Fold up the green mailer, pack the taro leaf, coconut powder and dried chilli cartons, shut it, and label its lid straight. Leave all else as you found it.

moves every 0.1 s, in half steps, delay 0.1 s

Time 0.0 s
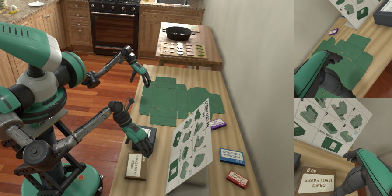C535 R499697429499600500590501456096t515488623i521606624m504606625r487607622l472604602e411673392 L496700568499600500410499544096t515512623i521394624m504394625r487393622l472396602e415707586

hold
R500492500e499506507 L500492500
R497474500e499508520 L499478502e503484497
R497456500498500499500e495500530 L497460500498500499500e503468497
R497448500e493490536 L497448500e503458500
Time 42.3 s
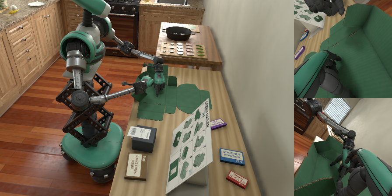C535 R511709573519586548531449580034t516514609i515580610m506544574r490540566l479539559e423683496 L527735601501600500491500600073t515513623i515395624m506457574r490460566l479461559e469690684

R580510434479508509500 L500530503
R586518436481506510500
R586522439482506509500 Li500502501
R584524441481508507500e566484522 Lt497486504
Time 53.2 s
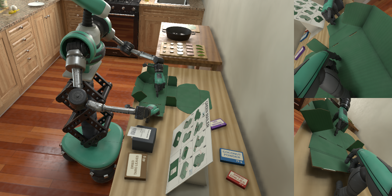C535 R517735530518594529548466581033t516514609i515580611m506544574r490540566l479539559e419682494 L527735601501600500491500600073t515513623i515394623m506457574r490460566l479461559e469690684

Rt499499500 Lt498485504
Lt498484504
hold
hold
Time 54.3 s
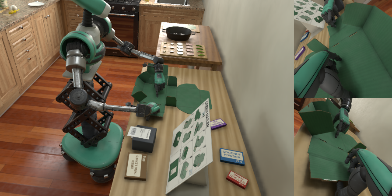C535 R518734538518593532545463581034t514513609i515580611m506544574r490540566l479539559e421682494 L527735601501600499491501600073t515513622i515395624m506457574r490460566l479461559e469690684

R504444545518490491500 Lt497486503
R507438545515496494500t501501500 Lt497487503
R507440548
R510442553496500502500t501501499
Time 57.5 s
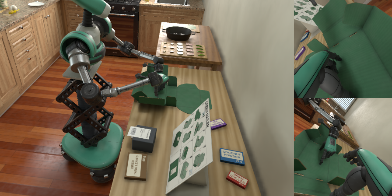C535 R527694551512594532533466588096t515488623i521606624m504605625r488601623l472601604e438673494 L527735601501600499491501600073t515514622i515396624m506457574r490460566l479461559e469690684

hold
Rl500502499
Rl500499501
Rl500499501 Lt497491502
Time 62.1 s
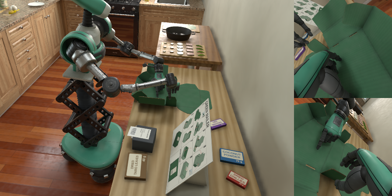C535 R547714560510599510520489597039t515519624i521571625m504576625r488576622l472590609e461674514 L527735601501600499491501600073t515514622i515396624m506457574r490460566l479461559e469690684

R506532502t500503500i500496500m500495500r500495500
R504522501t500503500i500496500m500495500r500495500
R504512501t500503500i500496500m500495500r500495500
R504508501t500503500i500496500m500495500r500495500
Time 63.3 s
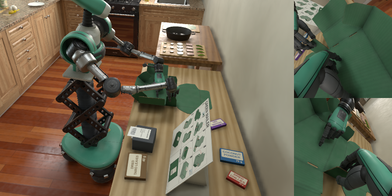C535 R548721561510599510520489597012t515531624i521557625m504558625r488558622l472590609e461676516 L527735601501600499491501600073t515515621i515396624m506457574r490460566l479461559e469690684

R503508500t500504500i500495500m500495500r500495500
Ri500496500m500495500r500495500
R504504498t500504500m500496500
Rt499504500
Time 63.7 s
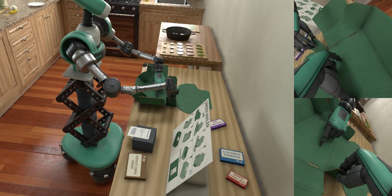C535 R548722561510599510520489597003t515534624i521551626m504552625r488553622l472590609e461676516 L527735601501600499491501600073t515515621i515396624m506457574r490460566l479461559e469690684

Rt500507498i500496499m500499499r500498499 Lt498493501
Rt502522491i499488495m500495497r500496498l500499500
Rt504534482i498481490m500491494r501494497
R506502500500500500500t505536480i498480489m501490494l500499500
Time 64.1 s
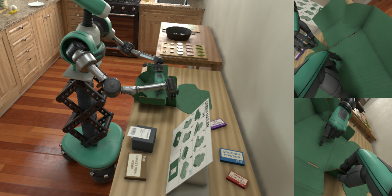C535 R548722561510599510520489597000t515537624i520549625m504551625r487552622l472589609e461676516 L527735601501600499491501600073t515515621i515396624m506457574r490460566l479461559e469690684

Rt505536480i498479489m501489494r501494497
hold
Rl500503499
R504502498
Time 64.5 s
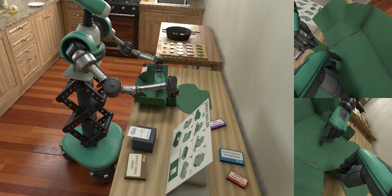C535 R548722561510599510519489597000t515538624i521549625m504551625r488552622l472586610e461676516 L527735601501600499491501600073t515514621i515396624m506457574r490460566l479461559e469690684

hold
hold
hold
Lt497493501
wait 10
R497496500500500497500t504533483i498480490m501490495
R489492501498498493500t503528487i498483492m501492496
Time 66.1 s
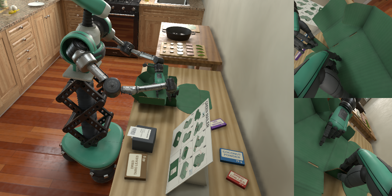C535 R548722561511599510519489597000t515538624i521549625m504551625r488552622l472586610e461676516 L527735601501600499491501600073t515515621i515396624m506457574r490460566l479461559e469690684

R477492502498496490500t503524489i498485493r501495498
R472494502498496490500t503522491i499486494m501493497e467504467
R465504507498496490500t503520492i499487494m500494497r500497499l500503499e465506467
R460512513496494489500t503519493i498488495m500495498 Li499513503
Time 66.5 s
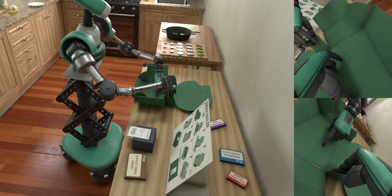C535 R542720562520598508515489598000t515537624i522549625m504550625r488551621l472586610e454678509 L527735601500600499492501600072t515514621i517396624m506457574r490460566l479461559e469690684

R456518518495492488500t503519493i498489495m500496498 Li498513503
R453524518495492488500t504519493m501497499
R453532518495492488500t506518493 Li498512503
R456538518493494489500t507517494m500497499 Lt499495501
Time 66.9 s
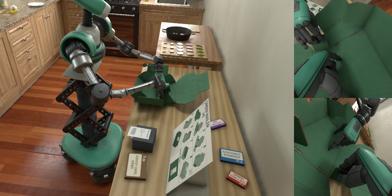C535 R534721565532595506509491599000t512537624i523549625m505550625r487550621l472587610e445680504 L527735601501600499492501600071t513513621i517397624m506457574r490460566l479461559e469690683

R460544513493494489500t508517494 Li498512502
R467544508495494490500 Lt500495501i498512502e499500504
R481534504495496496500t506516494i497487494 Le508484515
R493522502i497486494 Lt501495501e517470523
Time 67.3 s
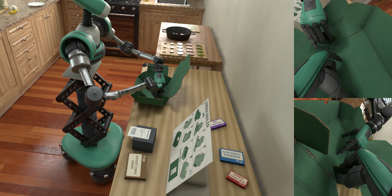C535 R527727567540592503505495600000t515537624i522550626m504549625r488549621l472587610e438681500 L526735601501600499492501600071t513513621i516397624m506457574r490460566l479461559e470688685

R499514502500498503500 Li498512503e522464524
Lt502495501e522462521
Rt505515495 L502532507e523460517
Lt502495501e521460512
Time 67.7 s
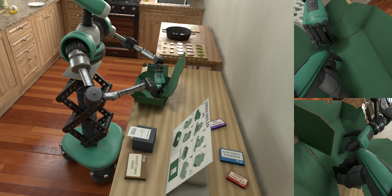C535 R527727567541591503505495600000t515537624i524550626m504549625r488549620l472587610e438681500 L527735601501600499493501600071t514513622i516397625m506457574r490460566l479461559e475679690

R499514502 L502524507t502486504i499513503e518464510
R492526504497498497500 L495486509t502483503i499513501
R485538503495496493500 L488440508t502480498i500515499
R486530501 L485400503500496500500t501486492i501509495
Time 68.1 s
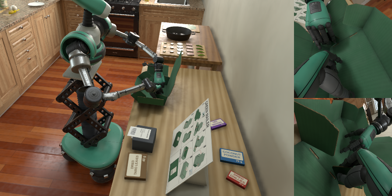C535 R526730567543590502504496600000t517537624i524550626m504549624r488548620l472588610e436682499 L525730602500600501492499600049t515498624i515410626m506457574r490460566l479461559e478672694

R492516501498498499500 L477392499497494497500t500490486i500507488
L464420496488488495500t500498494i500503492
L452450491481480492500t500497493i500504492
L445476488475474489500t500496496i500501500
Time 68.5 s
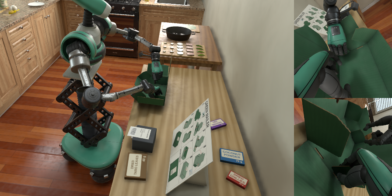C535 R525731567545589502503496600000t517537624i524550626m504549624r488548620l472588610e435682499 L518712600505600493483508598038t516489613i515417615m506457574r490460566l479461559e475667702

L445490485472474490500t500491495i501506500m500500499r500500498l500500499
L446496483472474490500t500499500i500501500m500500501r500499500l501500500
L449498483473474488500t500497501i501505498m500500499r500500499l500500499
L448498484473476488500t500495500i501508497m500500497r500500497l500500497
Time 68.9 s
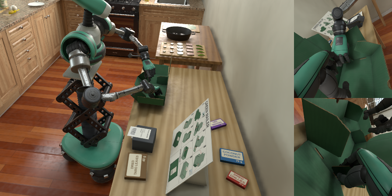C535 R525731567545589502503496600000t517537624i524550626m504549624r488548620l472588610e435682499 L507710596517595475466529589031t516484610i516421614m506457574r490460565l479461559e465672710

L446498483473476488500t500491498i501510497r500500497l500500497
L446498483473474488500m500500497r500500497
L449498483473474488500t500508500i499492498m500500503r500500503l500500503
L450500481472474487500r500500502l500500503
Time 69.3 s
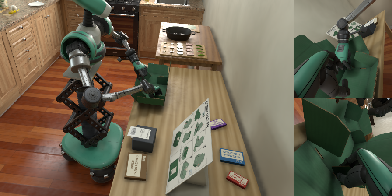C535 R525731567545589502503496600000t517537624i524550626m504549624r488548620l472588610e435682499 L496708592530587461454549574020t515477609i516429611m506457571r490460563l479461557e451685712

L452506480473472485500t500509501l500500502
L458516478476472485500r500500501l500500501
R497510500 L465526476480472483500e375568444
L472540471481470482500e374556432
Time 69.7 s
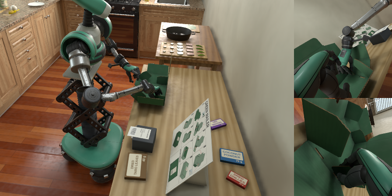C535 R525731567545589502503496600000t517537624i524550626m504549624r488548620l472588610e435682499 L487711587547575454447566553033t516486610i516419610m506457574r490460565l478461559e426701703

L477550468484470481500r500500501e374542420
L487556466487472481500e400530417
L496556465487472481500e448522425
L516540466490476484500e493520437
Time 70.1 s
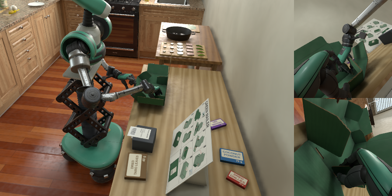C535 R525731567545589502503496600000t517537624i524550626m504549624r488548620l472588610e435682499 L484722580566563459447577534033t516486610i516419610m506457574r490460566l478461560e406708687

L542518472492482488500e520520446
L557498483495488493500
L557482488498494496500
R497510500498500493500 L556474493
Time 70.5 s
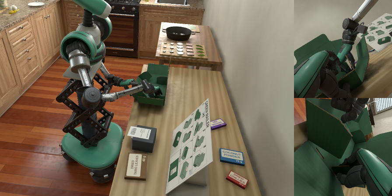C535 R525731567545589502503496600000t517537624i524550626m504549624r488548620l472588610e435682499 L495722576573557463449582526034t516487610i516419610m506457574r490460566l478461560e411712677

R494510500498498480500 L556474493
R492510501499496473500 L542480497
R493512499499496473500 L520490498
R490512502499496473500
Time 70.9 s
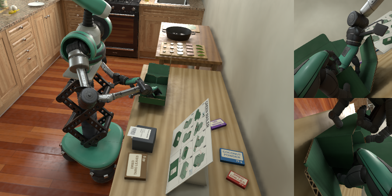C535 R526731567560580502501497600000t516536624i524549625m504549625r488548620l472588610e429682497 L502719575573558463449582526035t517488610i516419610m506457574r490460566l478461560e414712674

R489514501498494472500t505517494m501499499 Lt498499499
R490514499499494470500
R490514499498496472500 Lt498498499
R490514505498508480500 Lt498497499
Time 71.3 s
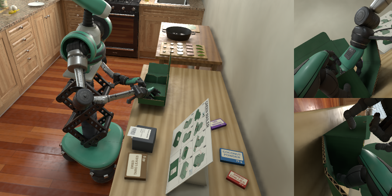C535 R526730567576565503498498600000t518535624i524549625m505548624r488548620l472588610e423682495 L502719575573558463448582526036t517489609i516419610m506457574r490460566l478461560e414712674

R491522511499522492500m500501500 Lt497496500
R493524518500532494500t499517494i496492496m500498499 L489488517505508507500
R494522516498536496500 L468470538510518513500
R495516509498528496500 L462462557513526516500
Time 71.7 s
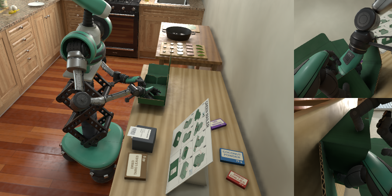C535 R526731569576563488518498598000t515536624i521549625m505549624r488549621l472588610e417694505 L499716578568562461446578532032t515485609i516419610m506457574r490460566l478461560e412711679

R495514503498514496500 L476460569514530517500t500501500
L496466576517532517500
Rt504516494i500491496 L512472581518530516500
L521474583520530514500
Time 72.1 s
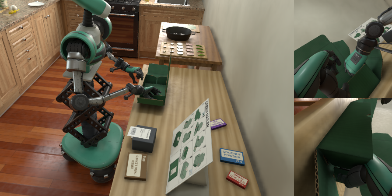C535 R525731569576563483524498597000t514536624i520549625m505549625r488549621l472588610e414698508 L496709592553573456447569550033t515486609i516419610m506457574r490460566l478461560e423703700

L523474585520530514500
L521474581518528516500
R498514499500502497500 L519476576517526514500
L517480567515522513500
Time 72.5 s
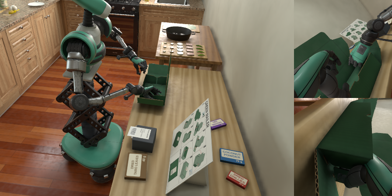C535 R525731569576563483524498597000t515536624i521549625m505549625r488549621l472588610e414698508 L500704612534584458455554571033t515486609i516419610m506457574r490460566l478461560e441668727

L514484554511518512500
L513488543508514509500
L512488539508512506500
L510488537509514508500
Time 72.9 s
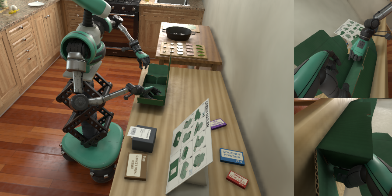C535 R525731569576563483524497597000t515536624i521549625m505550625r487549621l472588610e414698509 L503701622525589461460546579033t515486609i516419610m506457574r490460566l478461560e442651732

L512488542509516508500
Rt504516494i499492497 L515486547509518508500
L517484548509518508500
L523484556510520506500
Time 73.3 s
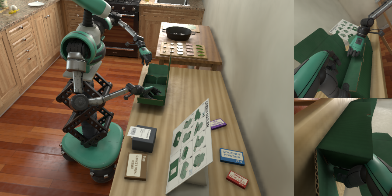C535 R525731569576562483524497597000t515536624i522549625m505550625r487550621l472588610e414698509 L506698633516592465468538587033t515486609i516419610m506457574r490460566l478461560e439646734

L537486574513522503500
L549486584511522499500
L557490585510520495500
L561492586511520493500
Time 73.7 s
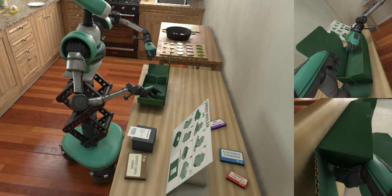C535 R525731569576562483524497597000t515536624i522549625m505550625r487550621l472588610e414698509 L515696650511595471482531593033t515486609i516419610m506457574r490460566l478461560e440646733

L562494584511518493500
Rt505516495m500496498 L561494583509518492500
L562494584511518491500
L550496568509514492500
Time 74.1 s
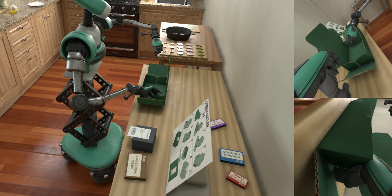C535 R525731569576562483524497597000t516536624i522549625m504550625r487550621l472588610e414698509 L529694669514596476497525597033t515486609i516419610m506457574r490460566l478461560e447649731

L526500535
L506500508503502500500
hold
L501500498
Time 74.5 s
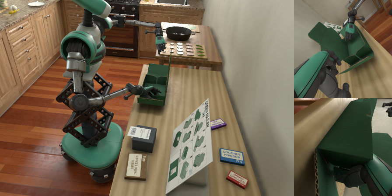C535 R525731569576562483524497597000t516536624i522549625m504550625r487550621l472588610e414698509 L532694673514596477501523597033t515486609i516419610m506457574r490460566l478461560e449650730

hold
Lt501501501i500499502
Lt501504507i500494508m500499508r500501504l501500501
Lt502512512i502484513m499490530r499499523l502503511
Lt499520513i503482512m498462547r497476548l500493536
Lt499520508i505481505m498447542r496445551l494462547
